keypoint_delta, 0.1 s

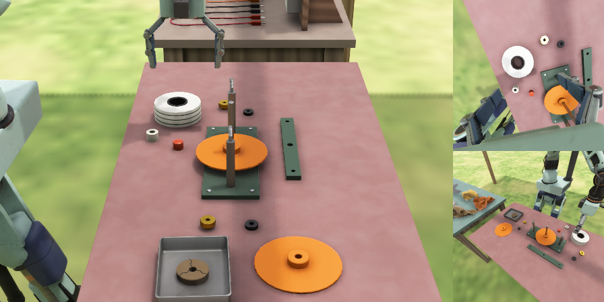R -97 649 1499, 0 100 -1, 100 0 -2, 133. Base. Camera 805, 0 50 86, 100 1 0

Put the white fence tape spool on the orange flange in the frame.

R482539529501501502501501503 B500500500
